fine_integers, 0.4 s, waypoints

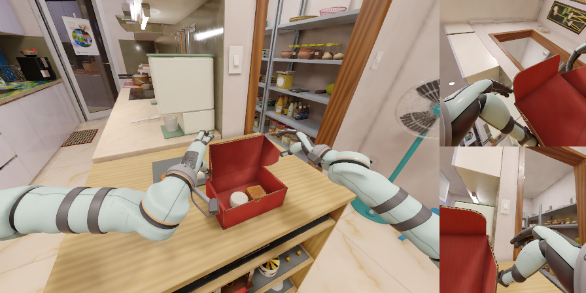R 700 -227 175, 56 68 -48, 79 -25 56, 60, tips 13 2 104, 18 75 106, 3 75 105. L 610 4 197, 80 -32 -51, -52 8 -85, 81, tips 14 12 103, 18 -89 104, 3 -90 105. Base. Camera 235 -6 433, 87 -5 -49, -5 -100 1
69984,-22664,17548,-18472,-18633,-15463,6028,1270,223,10419,1774,7496,10555,347,7526,10533,60993,353,19662,-14368,18813,-11553,8060,1426,1204,10277,1790,-8933,10400,348,-8984,10520,0,0,0

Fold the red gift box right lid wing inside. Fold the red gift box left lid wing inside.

69371,-21515,17312,-17557,-19159,-14447,5888,1376,370,10421,1772,7507,10555,344,7563,10528,60886,-1823,19526,-11732,21815,-11642,8060,1667,1067,10268,1791,-8946,10395,350,-8997,10518,4,6,3
